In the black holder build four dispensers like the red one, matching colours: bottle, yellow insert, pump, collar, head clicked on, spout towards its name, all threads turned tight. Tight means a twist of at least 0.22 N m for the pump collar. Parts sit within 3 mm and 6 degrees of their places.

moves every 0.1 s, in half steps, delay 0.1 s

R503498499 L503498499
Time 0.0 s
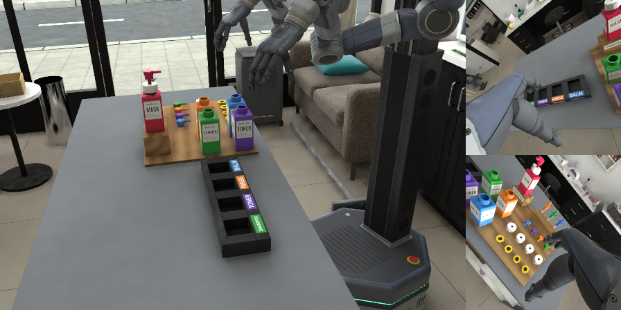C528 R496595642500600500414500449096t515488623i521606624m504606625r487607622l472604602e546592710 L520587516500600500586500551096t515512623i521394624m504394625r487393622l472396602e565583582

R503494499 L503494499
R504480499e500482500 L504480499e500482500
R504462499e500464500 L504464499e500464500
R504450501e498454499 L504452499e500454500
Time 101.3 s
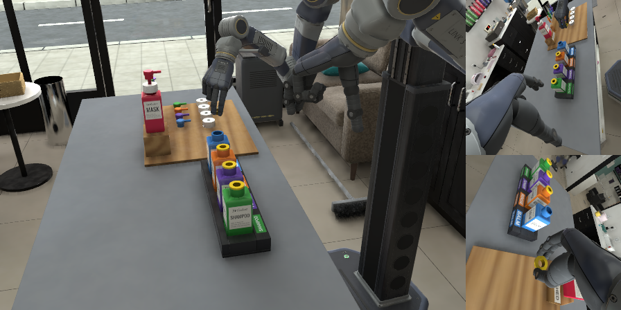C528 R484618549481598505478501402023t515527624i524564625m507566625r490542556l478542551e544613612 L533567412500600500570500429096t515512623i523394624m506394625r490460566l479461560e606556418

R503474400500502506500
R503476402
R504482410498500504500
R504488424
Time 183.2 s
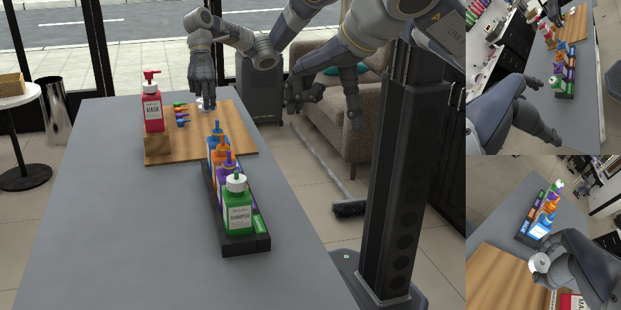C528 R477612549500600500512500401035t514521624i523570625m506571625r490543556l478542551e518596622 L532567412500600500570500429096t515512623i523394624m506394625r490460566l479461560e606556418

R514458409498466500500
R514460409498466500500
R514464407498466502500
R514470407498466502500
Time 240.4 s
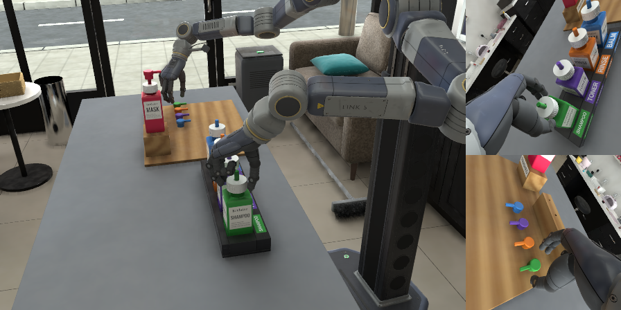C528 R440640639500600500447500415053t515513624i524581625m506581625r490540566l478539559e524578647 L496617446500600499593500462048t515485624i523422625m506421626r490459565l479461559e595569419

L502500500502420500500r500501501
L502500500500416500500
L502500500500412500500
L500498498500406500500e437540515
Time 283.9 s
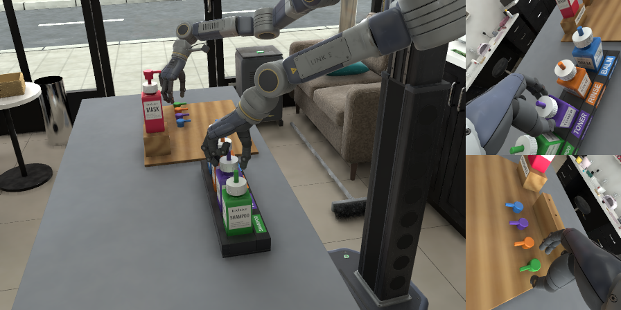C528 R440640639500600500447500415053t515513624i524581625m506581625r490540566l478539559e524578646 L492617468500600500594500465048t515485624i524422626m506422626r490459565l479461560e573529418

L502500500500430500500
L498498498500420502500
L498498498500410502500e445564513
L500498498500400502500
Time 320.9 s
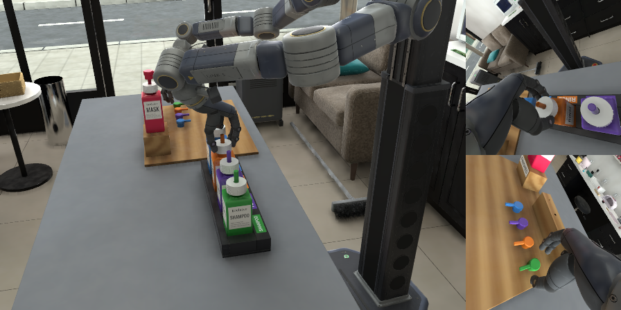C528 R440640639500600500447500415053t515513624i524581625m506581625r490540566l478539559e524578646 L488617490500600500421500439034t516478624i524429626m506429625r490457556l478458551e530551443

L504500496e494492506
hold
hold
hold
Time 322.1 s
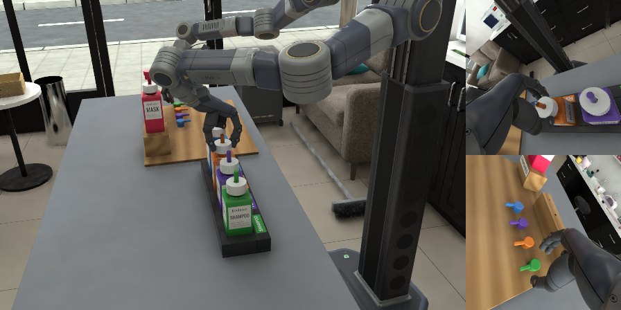C528 R440640639500600500447500415053t515513624i524581625m506581625r490540566l478539559e525578646 L488617490500600500416500446035t515479624i524429626m507428625r490457556l478458551e531560446

L502498498500444502500t500503500i500496500m500497500
L504498498500422502500t501505500i500493500m500495500r500501501l500501501e554522450
L504500498500406500500t500504500i499495500r500501502
L502498498500400500500t500502500r500502506l500502505e579526446
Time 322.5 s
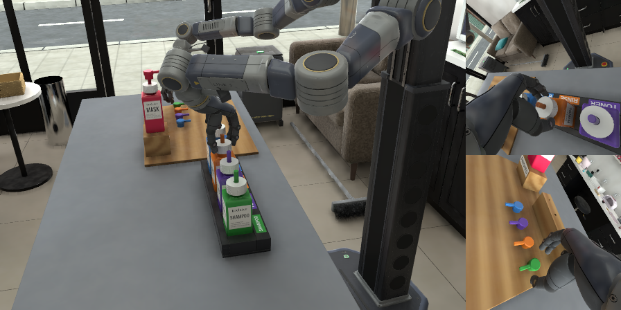C528 R440640639500600500447500415053t515513624i524581625m506581625r490540566l478539559e525578646 L488617490500600499444499417043t515483624i524424626m507424626r490457556l478459551e539564438

L502498500500398500500r500501504l500501504
L504500500502398500500r500501507l501502504e582518458
L504500500502400502500i500501500l501501504
L504498500500404502500r500501503
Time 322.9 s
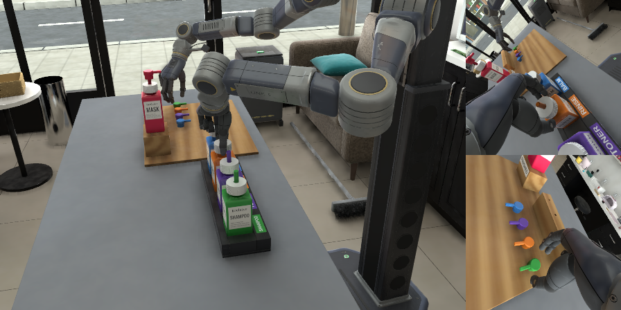C528 R440640639500600500447500415053t515513624i524581625m506581625r490540566l478539559e525578646 L488617490500600499517499401048t515485624i523421626m507422626r490459562l478461556e556569427

L502498500502410500500r500500502e547512486
L502498500502414500500r500500501e532526500
L502500500500414500500
L502500500500412500500l500500501
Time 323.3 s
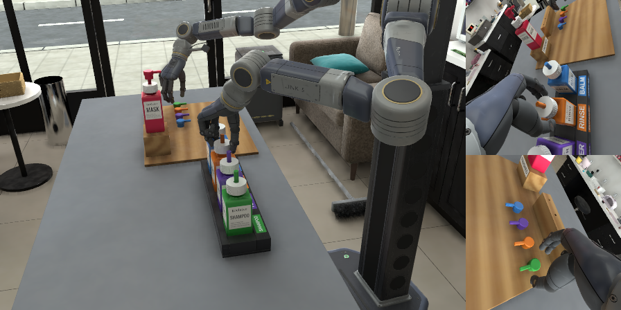C528 R440640639500600500447500415053t515513624i524581625m506581625r490540566l478539559e524578646 L488617490500600500576500434048t515485624i523422626m507422626r490460566l479461559e567572424

L502498500500410500500
L500498498500406500500
L500500498500400500500
L500500498498396500500
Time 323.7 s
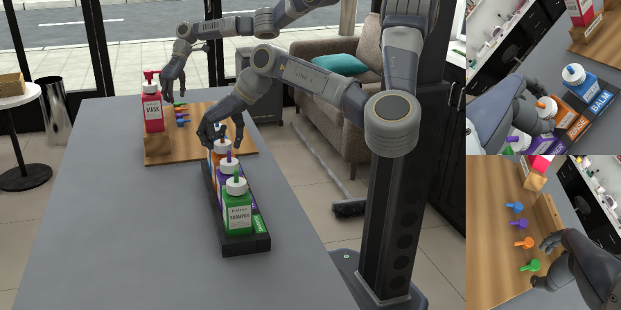C528 R440640639500600500447500415053t515513624i524581625m506581625r490540566l478539559e524578646 L488616490500600500600500496048t515485624i523422626m507422626r490460566l479461560e565580429

L502500498498396500500e416528574
L502500498498404500500
L502500498498422498500e439510563
L504502500498436498500e433460529
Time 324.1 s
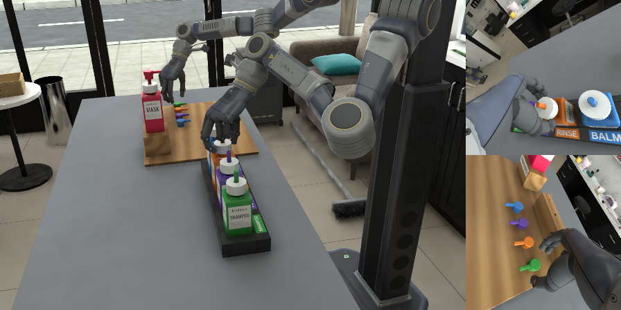C528 R440640639500600500447500415053t515513624i524581625m506581625r490540566l478539559e524578646 L488616490499600501576500565048t515485624i523422626m507422626r490460566l479461560e550587444

L504502498498444498500e422404498
L502498496500464500500e446420493
L502496496500486500500
hold
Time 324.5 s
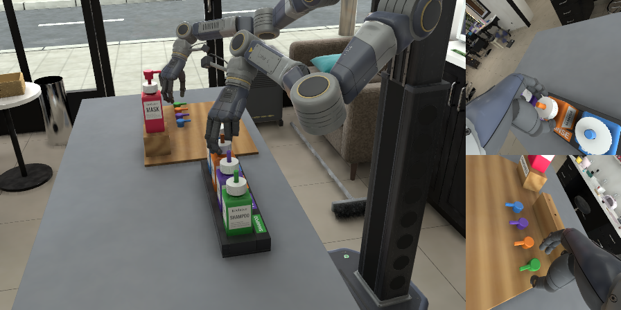C528 R440640639500600500447500415053t515513624i524581625m506581625r490540566l478539559e525578646 L488617490499600500545501589048t515485624i523422626m507422626r490460566l479461560e537575446

hold
hold
hold
L502500498500502500500t500495500i500506500m500506500e498490496
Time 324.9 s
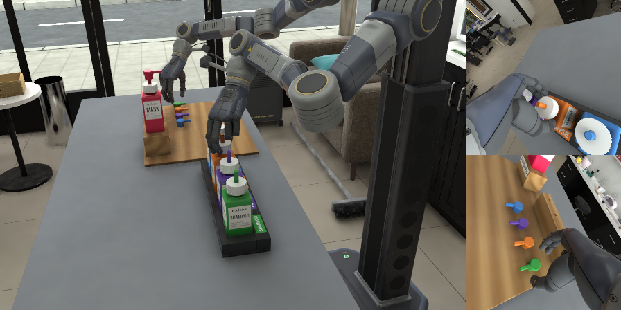C528 R440640639500600500447500415053t515513624i524581625m506581625r490540566l478539559e525578646 L488616490500600500544500590048t515485624i523422626m507422626r490460566l479461560e536574446

L502500498500506500500e498484492
L502500498500512500500t500495500i500506500m500506500e499478488
L504500498500518500500t500496500i500507500m500506500
L504500498500532500500t500501500i500507500m500501500e511478474
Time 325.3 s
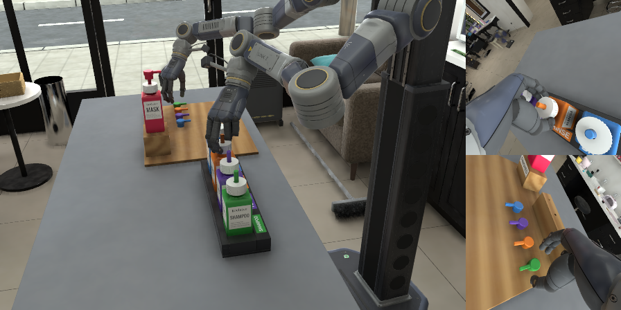C528 R440640639500600500447500415053t515513624i524581625m506581625r490540566l478539559e524578646 L488617490500600500548500588038t515481624i524428626m507427626r490460566l479461560e536571445

L502500498502548500500t500495499i500503499m500502499
L502502500502572500500t500486497i499505498m500505498r500500497l501499498
L504502500500590500500t501478495i499508497m499508497
L504500498500598500500i499510497m499509497r500500497l501500497
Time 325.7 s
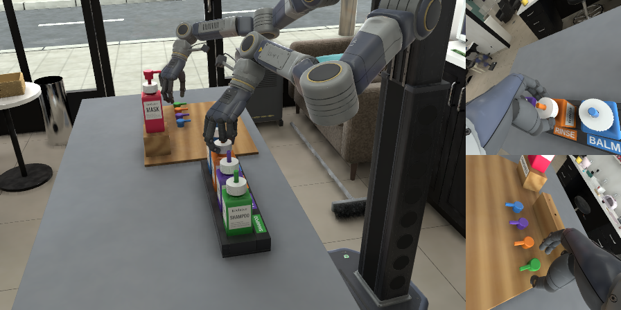C528 R440640639500600500447500415053t515513624i524581625m506581625r490540566l478539559e525578646 L488617490500600500576500564036t516480624i524430626m507429625r490460565l479461559e542567436

L504500498500600500500t500480496i499511498m500510497r500500497l500500497e581464438
L504500498502598500500r500500497e573450447
L504502498502594500500r500500497l500500498
L502502498502582500500t500480495r500500497l501499498
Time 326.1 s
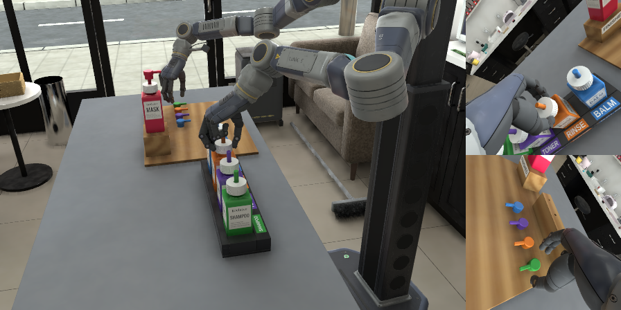C528 R440640639500600500447500415053t515513624i524581625m506581625r490540566l478539559e524578646 L488617491500600499600499496034t516479624i524430626m506430625r490460561l479461556e558558423

L502502496502570500500
L502502496500564500500r500499497l500499498
L500502496500562500500
L500502498500562498500
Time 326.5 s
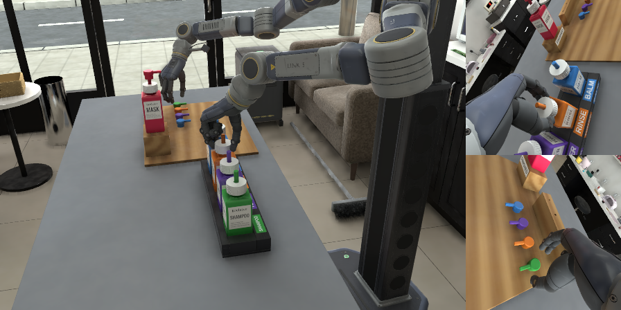C528 R440640639500600500447500415053t515513624i524581625m506581625r490540566l478539559e524578646 L488617490500600499582500443034t516479624i524430626m507429625r491459558l479460553e562548420

L502500498502564498500r499499499l500499499e488528507
L502502498502572498500
L502502498500586500500e457540526
L502502500500598500500r500498499l500500499
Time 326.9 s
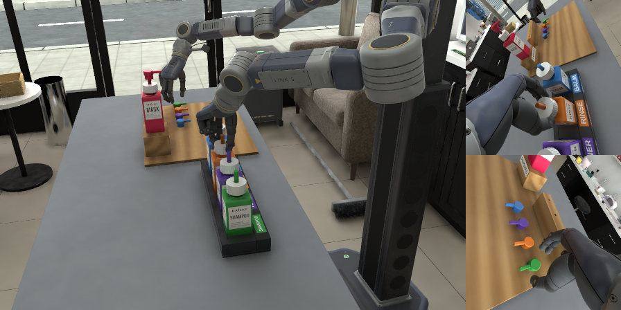C528 R440640639500600500447500415053t515513624i524581625m506581625r490540566l478539559e524578646 L488617490500600500546500411034t516479624i524430626m507429625r490458557l478459552e560553421

L502502500500602498500e422516548
L502502500500602498500
L502500498498602500500e415492564
L504502498498602500500
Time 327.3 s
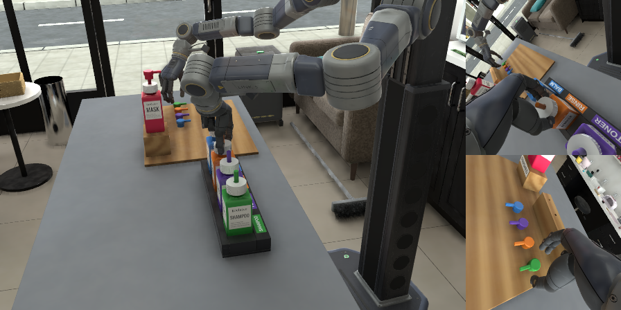C528 R440640639500600500447500415053t515513624i524581625m506581625r490540566l478539559e524578646 L488617490500600500474500403034t516479624i524430626m507429625r490457556l478459551e545557431

L504500498498602500500e420480576
L502500498498584498500
L502500498498544498500
hold
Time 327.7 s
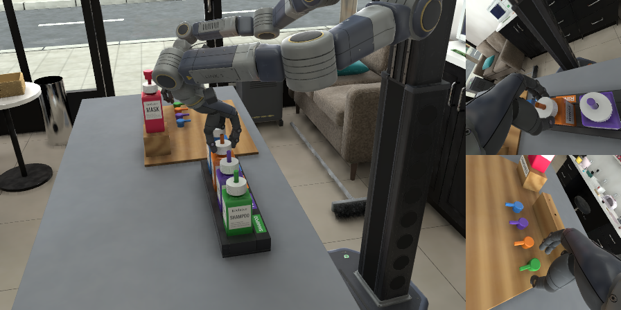C528 R440640639500600500447500415053t515513624i524581625m506581625r490540566l478539559e525578646 L488617490500600500417500444034t516479624i524430626m507429625r490457556l478459551e530554444

hold
hold
L502500500
hold
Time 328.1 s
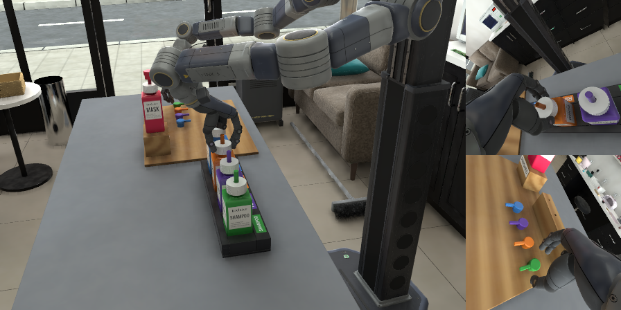C528 R440640639500600500447500415053t515513624i524581625m506581625r490540566l478539559e525578646 L488617490500600500415500448034t516479624i524430626m507429625r490457556l478459551e529554446

L502500500500498500500t500489498i499506499m500506499
L502498498500492500500t500499500i500501500m500501500
L502498498500480502500t500501500i500499500m500499500
L504498498500464502500t500502500i500497500m500497500
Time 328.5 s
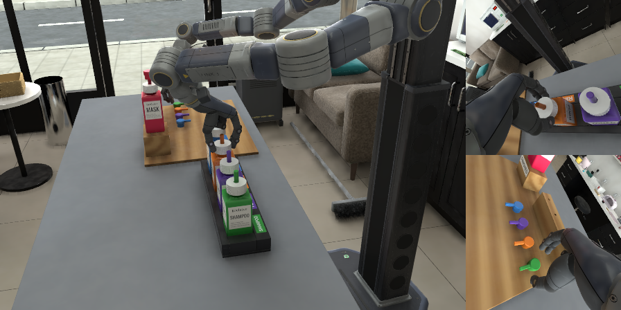C528 R440640639500600500447500415053t515513624i524581625m506581625r490540566l478539559e525578646 L488617490501600500416500446036t515480624i524430626m507429626r490457556l478459551e529554445

L504498498502444500500t501503500i500496500m500496500e534508462
L504500498502420500500t501506500i500492500m500494500r500501502l500501501
L502500498500404500500t500503500r500502504l500501504e573512435
L502498498500398502500i500497500r500504505l500501503
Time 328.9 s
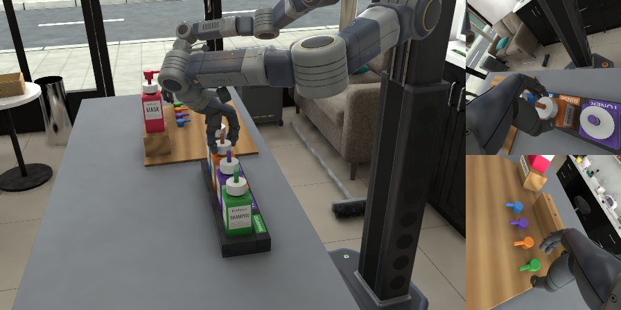C528 R440640639500600500447500415053t515513624i524581625m506581625r490540566l478539559e525578646 L488617490500600500445500416045t516484624i524425626m507424626r490457556l478459551e538556437

L504498498500398502500r500501506l501501505e581502444
L504498500502398500500i500500499r500500504l501500503e576488452
L502498500502404500500r500499503l500500503
L502498500502418502500r500500502l500500502e537452476
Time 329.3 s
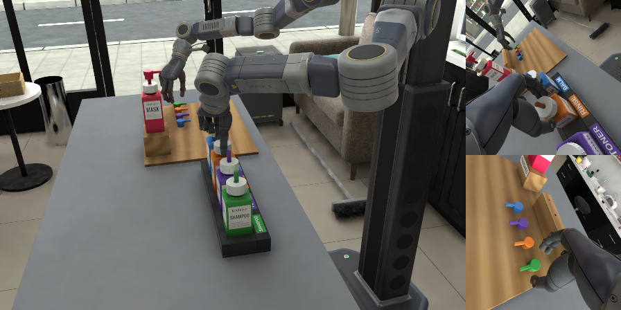C528 R440640639500600500447500415053t515513624i524581625m506581625r490540566l478539559e524578646 L488617490500600499519499402049t515485624i524422626m507421626r490459563l478460556e555556424

L502498498500428502500r500500502
L502498498500434500500e502428496
L502498500502442500500l501500501e490430506
L502498502502448500500e479432513
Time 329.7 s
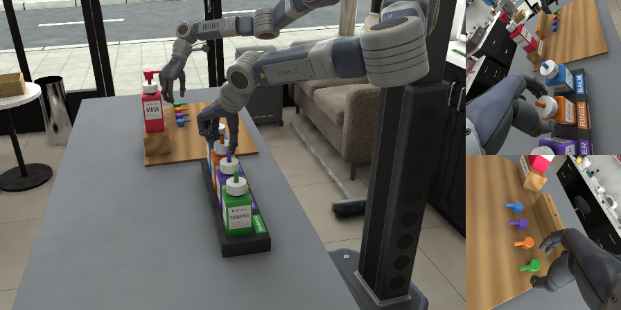C528 R440640639500600500447500415053t515513624i524581625m506581625r490540566l478539559e524579646 L488617490500600499569499427049t515485624i524421625m507421626r490459565l478460558e560543420

L504500502500450500500r500501501l500501501
L504500500500446500500
L502500500500436500500
L500498498500426502500e480562505
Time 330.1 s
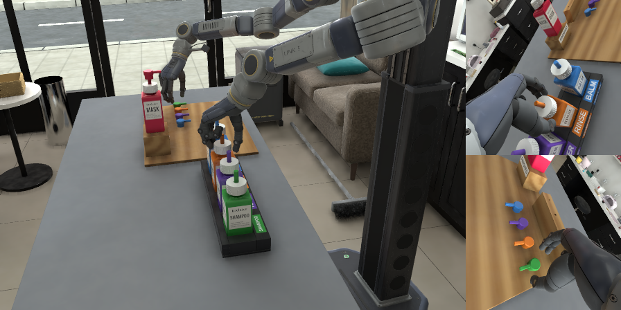C528 R440640639500600500447500415053t515513624i524581625m506581625r490540566l478539559e524578646 L489617490501600499591499459049t515485624i524421625m507421626r490460566l478461560e557536422

L498498498500416502500
L498498498500406502500e438556539
L500498500500400500500
L502498500500396500500e419546568
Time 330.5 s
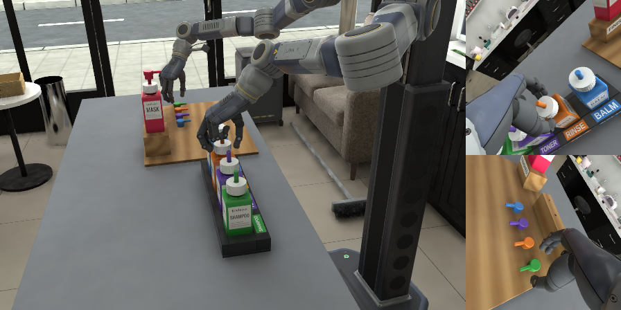C528 R440640639500600500447500415053t515513624i524581625m506581625r490540566l478539559e524578646 L488617490500600500598500519049t515485624i524421625m507421626r490460566l478461560e550549426

L502500500498396500500
L504500498498398498500e428526579
L506502498500424498500e449502558
L504500500498464500500
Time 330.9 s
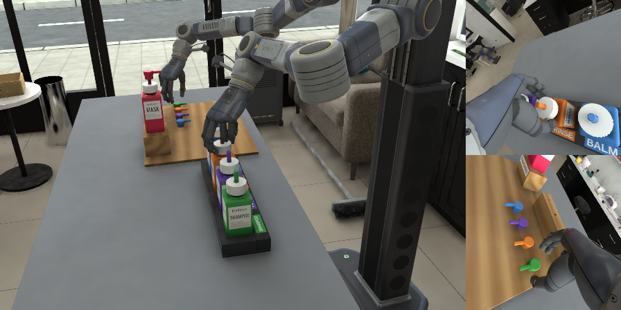C528 R440640639500600500447500415053t515513624i524581625m506581625r490540566l478539559e524578646 L488617490500600500557500582049t515485624i524421625m507421626r490460566l478461560e534558441

hold
hold
Lt500499500i500501500m499502499
L500498498502504500500t500495500i500505500m499506499
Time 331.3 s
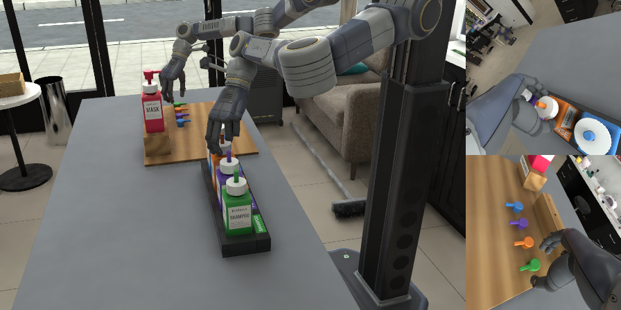C528 R440640639500600500447500415053t515513624i524581625m506581625r490540566l478539559e525578646 L488617490500600499544501590049t515485624i524421625m507421626r490460566l478461560e531557444

L500498498502508500500
L502500498500512500500t500495500i500504500m500504500
L504500498500518500500t500496500i500504500m500504500
L504500498500532500500t499500500i500504500m500504500e513482481
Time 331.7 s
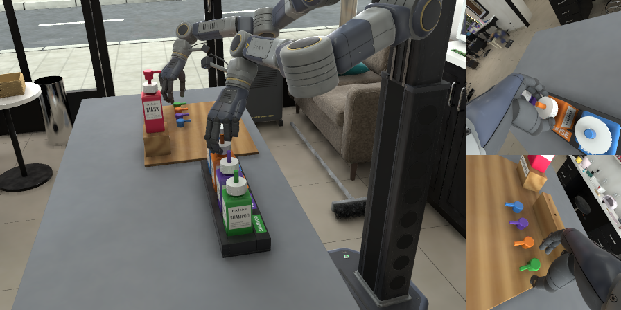C528 R440640639500600500447500415053t515513624i524581625m506581625r490540566l478539559e524578646 L488617490500600500549500587039t515481624i524426625m506427625r490460566l478461560e532557443

L502500498500548500500t499501500i500504500m500499500
L502500498500572500500t499496499i499501500m500501500e542468450
L504502498500592500500t500486498i499503500m500504499r500499498l501499498
L504500498500600500500t501479495i499507498m500509497r500500497e575458433
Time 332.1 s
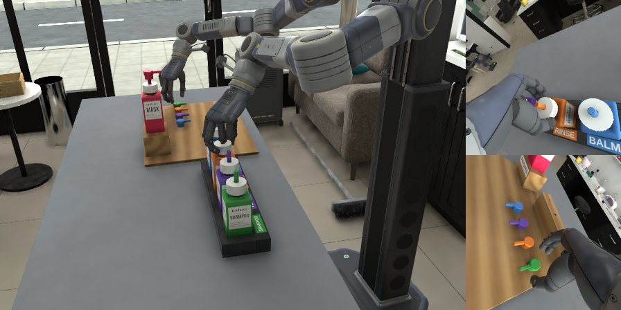C528 R440640639500600500447500415053t515513624i524581625m506581625r490540566l478539559e524578646 L488617490500600500577500564038t515481625i524429625m506428625r490460566l478461560e537552436

L504500498502602500500t501479495i499509498m500509497r500500497l501499497e577450444
L502500498502600500500i499511498m500510497r500500497
L504500498502594500500i499511498r500500497l500500498e545434480
L502500498502574500500r500500497l500500498
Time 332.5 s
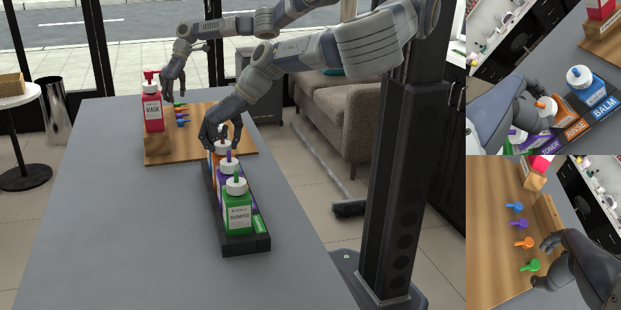C528 R440640639500600500447500415053t515513624i524581625m506581625r490540566l478539559e524578646 L488618490501600499600499494034t516478624i524428625m506429625r490460563l479460557e553541424

L502500498502554500500r500500497l500500498
L502500498502542500500e489442518
L502500498500538500500r500499497l500499498e489462514
L500500498500538500500
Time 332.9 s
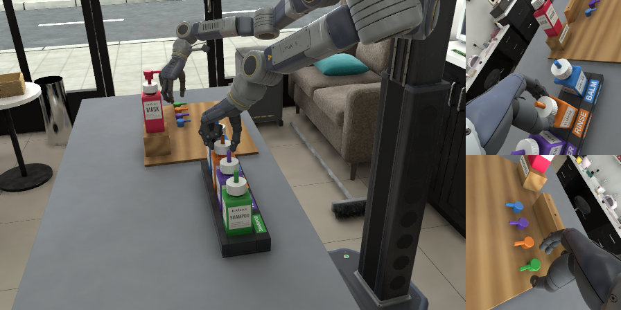C528 R440640639500600500447500415053t515513624i524581625m506581625r490540566l478539559e524578646 L488618490500600500587500451034t516478624i524429625m506429625r490460560l479460554e555527425

L502500498500542500500
L502500498500548500500t500480495r499499498l500499498
L504500498500554500500
L504500500500556500500
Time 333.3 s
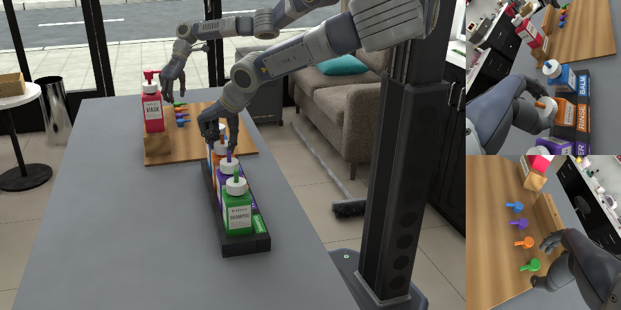C528 R440640639500600500447500415053t515513624i524581625m506581625r490540566l478539559e524578646 L488618490500600500568499426034t516478624i524429625m506429625r490459557l478459552e557535422

L502500500500568500500r500498499e482564509
L502500500500588500500
L502500500500600500500e438542539
L502500498500604500500e419518554
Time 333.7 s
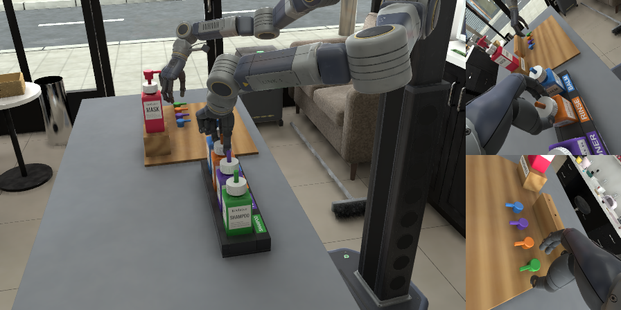C528 R440640639500600500447500415053t515513624i524581625m506581625r490540566l478539559e524578646 L488618490500600500522500402034t516478624i524429625m506429625r490457556l478458551e554550424

L502500498500604502500
L504500500500604502500e417496570
L504500498498604500500
L502500498498602500500e430486579
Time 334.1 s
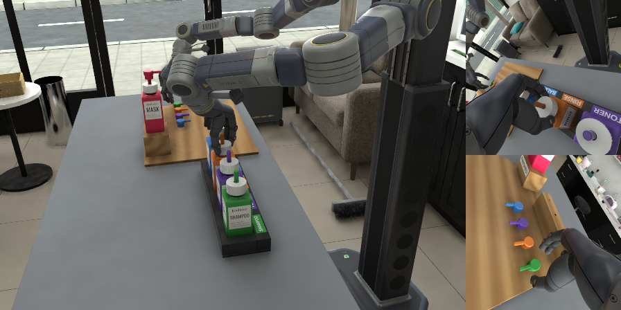C528 R440640639500600500447500415053t515513624i524581625m506581625r490540566l478539559e524578646 L488618490500600501447501415034t516478624i524429625m506429625r490457555l478458551e538552436

L502500498498572500500
L504498498498532500500
hold
hold
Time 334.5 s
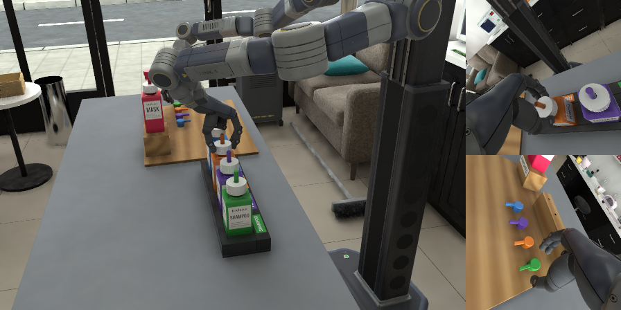C528 R440641639500600500447500415053t515513624i524581625m506581625r490540566l478539559e525578646 L488618491501600501412501452034t516478624i524429625m506429625r490457555l478458551e528550447

hold
Lt499480495
hold
hold
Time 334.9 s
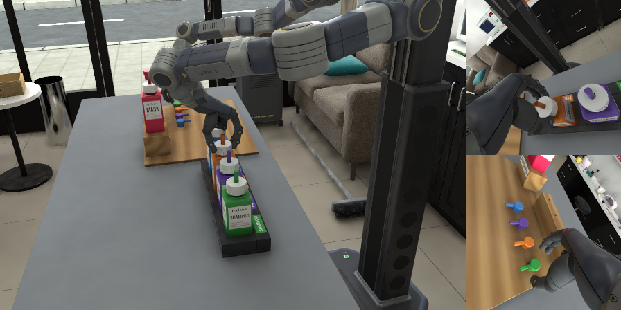C528 R440640639500600500447500415053t515513624i524581625m506581625r490540566l478539559e525578646 L488618490500600500412501452034t516478624i524429625m506429625r490457555l478458551e528550447

L502498498
hold
hold
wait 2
Le502520502
